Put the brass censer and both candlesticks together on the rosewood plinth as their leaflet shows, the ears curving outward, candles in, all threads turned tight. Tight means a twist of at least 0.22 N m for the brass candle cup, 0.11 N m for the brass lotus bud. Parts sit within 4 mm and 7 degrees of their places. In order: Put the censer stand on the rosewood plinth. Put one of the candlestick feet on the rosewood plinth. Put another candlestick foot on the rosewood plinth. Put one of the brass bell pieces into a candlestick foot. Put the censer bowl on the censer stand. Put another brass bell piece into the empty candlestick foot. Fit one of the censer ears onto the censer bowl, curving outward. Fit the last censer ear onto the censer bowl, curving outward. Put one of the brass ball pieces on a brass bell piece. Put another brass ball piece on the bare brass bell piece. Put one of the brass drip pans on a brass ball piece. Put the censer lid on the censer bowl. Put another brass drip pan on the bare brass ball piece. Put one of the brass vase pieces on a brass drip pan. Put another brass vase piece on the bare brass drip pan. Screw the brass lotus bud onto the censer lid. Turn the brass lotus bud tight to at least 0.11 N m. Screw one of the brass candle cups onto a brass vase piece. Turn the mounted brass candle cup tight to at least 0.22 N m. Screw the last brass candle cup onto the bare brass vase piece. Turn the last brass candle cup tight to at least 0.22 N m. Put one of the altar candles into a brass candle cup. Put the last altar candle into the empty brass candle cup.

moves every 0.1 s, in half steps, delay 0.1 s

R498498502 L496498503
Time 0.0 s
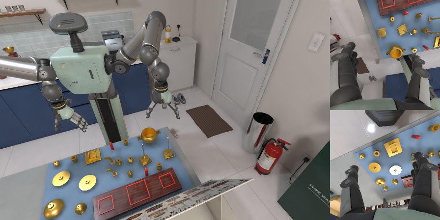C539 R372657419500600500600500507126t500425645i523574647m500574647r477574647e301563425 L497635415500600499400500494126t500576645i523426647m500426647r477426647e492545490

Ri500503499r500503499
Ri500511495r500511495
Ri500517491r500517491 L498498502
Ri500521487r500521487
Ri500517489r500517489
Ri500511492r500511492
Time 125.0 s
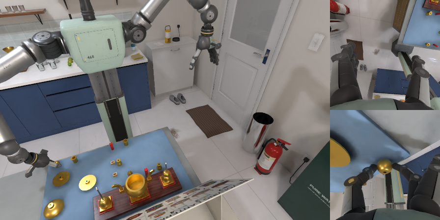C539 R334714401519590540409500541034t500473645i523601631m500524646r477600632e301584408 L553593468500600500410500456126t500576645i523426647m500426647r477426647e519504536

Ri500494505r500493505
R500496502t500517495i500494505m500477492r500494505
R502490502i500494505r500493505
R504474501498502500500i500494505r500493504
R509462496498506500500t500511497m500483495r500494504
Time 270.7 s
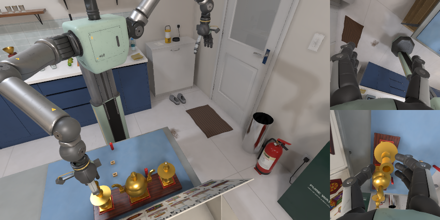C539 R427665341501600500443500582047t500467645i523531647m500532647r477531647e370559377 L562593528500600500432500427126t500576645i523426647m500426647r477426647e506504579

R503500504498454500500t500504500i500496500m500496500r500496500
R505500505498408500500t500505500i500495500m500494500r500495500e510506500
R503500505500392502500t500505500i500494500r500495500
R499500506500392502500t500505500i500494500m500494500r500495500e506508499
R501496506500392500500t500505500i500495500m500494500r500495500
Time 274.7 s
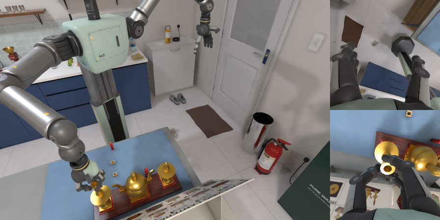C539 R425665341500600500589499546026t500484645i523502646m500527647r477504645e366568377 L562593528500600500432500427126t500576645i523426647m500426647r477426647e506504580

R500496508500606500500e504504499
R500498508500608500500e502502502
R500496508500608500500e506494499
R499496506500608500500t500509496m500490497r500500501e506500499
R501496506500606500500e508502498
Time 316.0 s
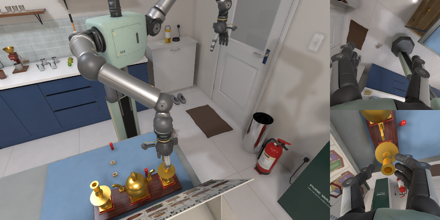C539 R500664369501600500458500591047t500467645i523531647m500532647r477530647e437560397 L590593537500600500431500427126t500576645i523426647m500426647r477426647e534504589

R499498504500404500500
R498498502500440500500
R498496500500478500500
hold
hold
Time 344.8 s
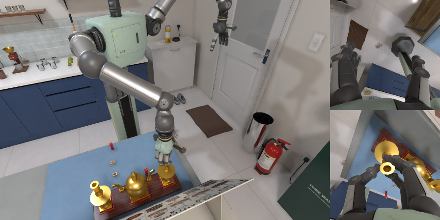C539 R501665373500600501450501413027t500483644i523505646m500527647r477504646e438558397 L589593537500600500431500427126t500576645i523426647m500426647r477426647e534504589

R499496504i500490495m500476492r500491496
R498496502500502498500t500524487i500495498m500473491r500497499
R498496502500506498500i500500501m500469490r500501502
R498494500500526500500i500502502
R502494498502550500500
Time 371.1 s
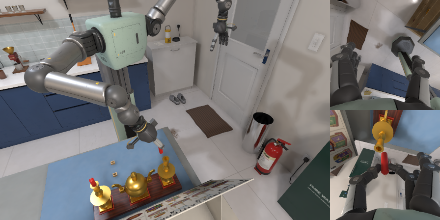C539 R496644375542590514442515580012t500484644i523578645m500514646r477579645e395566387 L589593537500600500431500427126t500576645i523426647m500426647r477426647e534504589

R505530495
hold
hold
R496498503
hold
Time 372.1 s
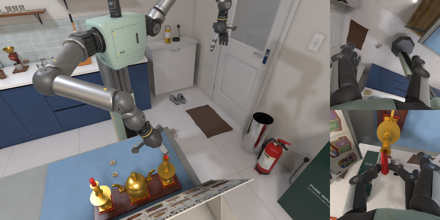C539 R499651372542590511446515583012t500484644i523578645m500514646r477577645e400569387 L589593537500600500431500427126t500576645i523426647m500426647r477426647e534504589

R498506502
R496502503
R496502503
R496500503
R497500505
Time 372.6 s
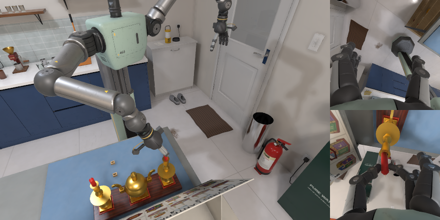C539 R499653373542590511446515583012t500484644i523578645m500514646r477577645e399570387 L589593537500600500431500427126t500576645i523426647m500426647r477426647e534504589

hold
R496500501502500502500
R498502498505498503500
R503506495510492510500
R506506491515490513500
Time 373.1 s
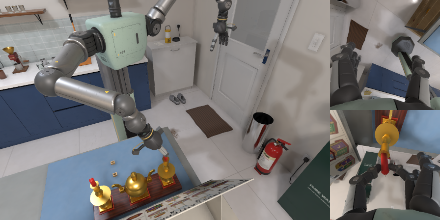C539 R499654373540591514445512582012t500484644i523578645m500514646r477577645e404570388 L589593537500600500431500427126t500576645i523426647m500426647r477426647e534504589

R505502495512494510500
hold
hold
hold
hold
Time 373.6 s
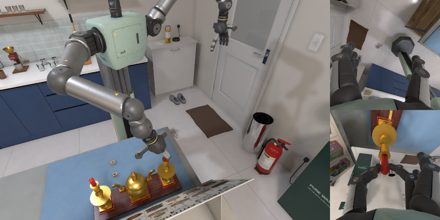C539 R500655372533592522441502581012t500484644i523578645m500514646r477577645e410569388 L590593537500600500431500427126t500576645i523426647m500426647r477426647e534504589

hold
hold
R498500500
hold
hold
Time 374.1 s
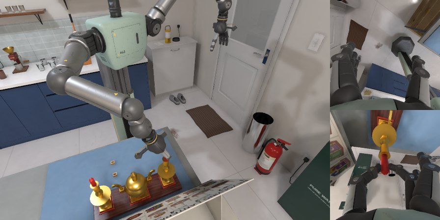C539 R500655371533592522441503581012t500484644i523578645m500514646r477577645e410569388 L590593537500600500431500427126t500576645i523426647m500426647r477426647e534504589

hold
R498506500504498499500
R500514498508498500500
R500512500506498501500
hold
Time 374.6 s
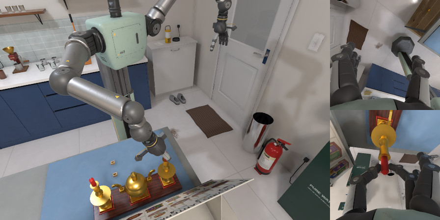C539 R500657371533591526440499580012t500484644i523578645m500514646r477577645e413570389 L589593537500600500431500427126t500576645i523426647m500426647r477426647e534504589

hold
hold
hold
R498500500
Rt500508497m500489496
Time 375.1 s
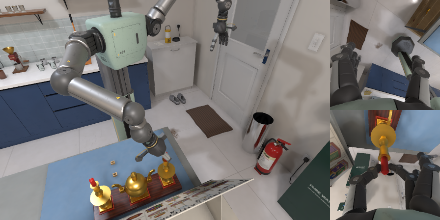C539 R500657371533591526440499580012t500484644i523578645m500514646r477577645e413570389 L589593537500600500431500427126t500576645i523426647m500426647r477426647e534504589

Rt500502499m500497499
Rt500499500m500501500
hold
Rt500499500
Rt500499500m500500499
R496494501500502500500t500496500m500503500
R491480496t500491500i500510495m500509500r500510495
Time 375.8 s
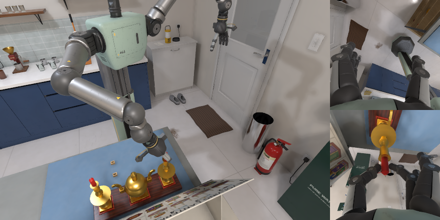C539 R500657371533591525440499580018t500481645i523578645m500517646r477577645e413570389 L589593537500600500431500427126t500576645i523426647m500426647r477426647e534504589

R486464493t500488500i500516491m500512500r500514492
R482458492t500487500i500516490m500512500r500517489
R481462496500504500500t500488500i500515490m500512500r500513491
R479472506500522500500t500488500m500512500r500511492
R475482517500540500500t500488500i500507495m500512500
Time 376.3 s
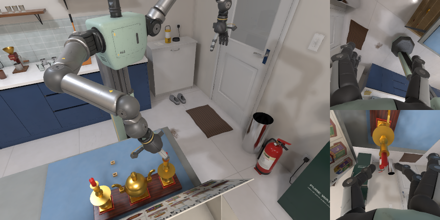C539 R497649369534591524443499582047t500467645i523598633m500532646r477595635e409567388 L589593537500600500431500427126t500576645i523426647m500426647r477426647e534504589

R469490527498554502500t500490500m500510500r500505496e424506499
R468494531499562504500r500503497e435504501
R470494535500568502500i500502498
R470494535500568502500i500502498
R470494535501568504500
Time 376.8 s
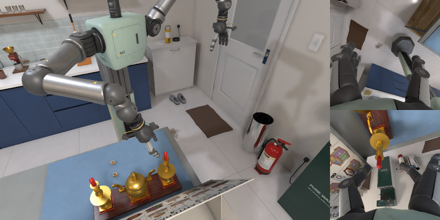C539 R488646377539592500501499600069t500456645i523601631m500543646r477602629e387569388 L589593537500600500431500427126t500576645i523426647m500426647r477426647e534504589

R472496534501566504500
R472494534501568504500
R472494532503566504500
R472494534503566504500e525488495
R472496534502566502500e540466496
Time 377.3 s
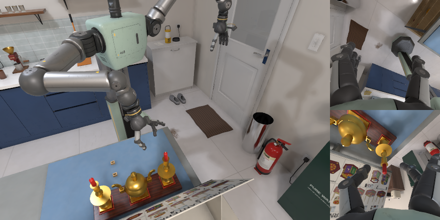C539 R482645384531593481554499584070t500456645i523601631m500543646r477602629e387569388 L589593537500600500431500427126t500576645i523426647m500426647r477426647e534504589

R472494534502568502500e552450495
R472494532503570504500e565444499
R474492532503570504500e570438502
R472496532503568504500e564440505
R472494532504568501500e566436513
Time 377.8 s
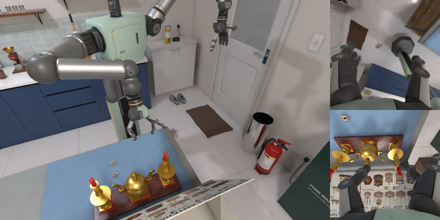C539 R474644394511594469595499530070t500456645i523601631m500543646r477602629e403553388 L589593537500600500431500427126t500576645i523426647m500426647r477426647e534504589

R473496528504562501500e557436517
R476496523502552500500e549444518
R481496518502538500500e536458517
R489496508502520500500
hold
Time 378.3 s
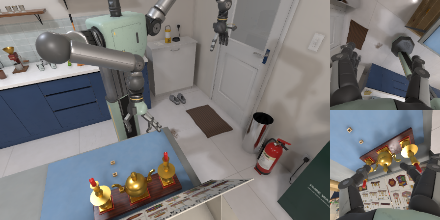C539 R468643399497595469599499490070t500456645i523601631m500543646r477602629e413541392 L590593537500600499431500427126t500576645i523426647m500426647r477426647e534504589

hold
R498500500500500500500
hold
hold
hold
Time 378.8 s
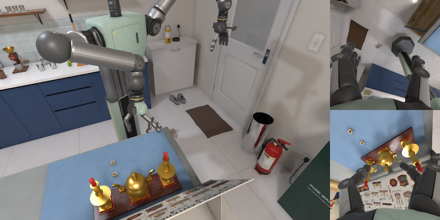C539 R468644399497595469599499489070t500456645i523601631m500543646r477602629e414541392 L589593537500600500431500427126t500576645i523426647m500426647r477426647e534504589

hold
hold
hold
hold
hold
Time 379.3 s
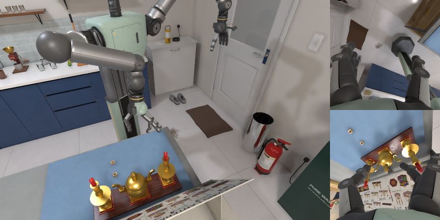C539 R468644399497595469599499489070t500456645i523601631m500543646r477602629e414541392 L589593537500600500431500427126t500576645i523426647m500426647r477426647e534504589

hold
hold
hold
hold
hold
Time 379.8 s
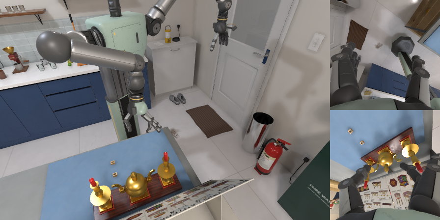C539 R468644399497595469599499489070t500456645i523601631m500543646r477602629e414541392 L589593537500600500431500427126t500576645i523426647m500426647r477426647e534504589

done
